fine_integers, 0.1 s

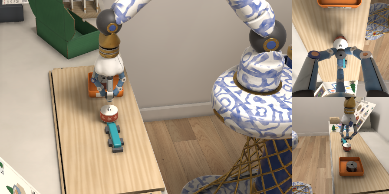R 532 -137 118, 0 0 -100, -64 76 0, 24, tips 0 -19 146, 17 11 146, -18 10 146. Base. Camera 1024 992 1019, -39 -70 -59, -89 45 5
53209,-13709,11819,10782,-29507,-5,2355,0,-1860,14584,1734,1054,14614,-1781,1003,14601,0,0,0

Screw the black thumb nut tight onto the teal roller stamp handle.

53270,-13623,11395,10782,-29509,-3,893,0,-684,14015,241,144,13816,-186,98,13797,22,15,1
